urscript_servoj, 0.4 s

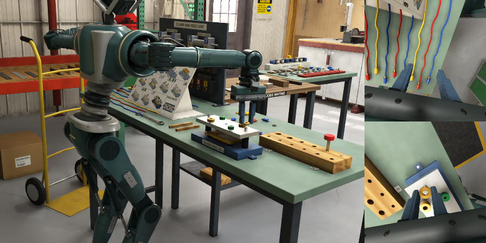R joints 75 114 -78 98 -85 87 94, 227 -626 127, -1 -2 -100, -94 34 0, 24. L joints 101 108 -81 139 -77 106 -58, 227 392 181, 0 0 -100, -100 0 0, 50. Torso joints 419. Base. Camera -752 -1573 506, 57 77 -28, 81 -59 3
servoj([1.3019, 1.9922, -1.3576, 1.7045, -1.4915, 1.5262, 1.6371]) # right
rq_move(200) # right
servoj([1.7684, 1.8788, -1.4067, 2.4202, -1.3383, 1.8507, -1.0060]) # left
rq_move(140) # left
set_torso([0.419])
set_base([0.000, 0.000, 0.0000])

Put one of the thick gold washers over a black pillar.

servoj([1.2935, 1.9902, -1.4023, 1.7046, -1.4890, 1.4684, 1.6352]) # right
rq_move(255) # right
set_base([0.000, 0.000, 0.0001])
